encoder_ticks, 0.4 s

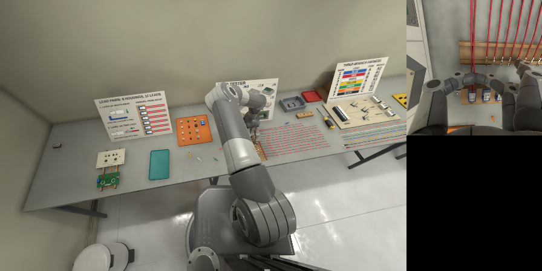R joints -18 83 -48 80 50 61 103, 634 -148 30, -8 -3 -100, -98 -18 8, 0, tips 0 -9 159, 30 95 176, 0 8 162, -30 94 176. Torso joints 913. Base. Camera 9 157 988, 53 0 -85, 1 -100 0
1845,2988,1497,2961,2612,2746,3223,0,0,-9,159,30,95,176,0,8,162,-30,94,176,913,0,0,2048

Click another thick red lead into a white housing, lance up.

1838,2986,1499,2966,2615,2744,3226,0,0,7,147,30,95,176,0,-20,140,-30,94,177,913,0,0,2048
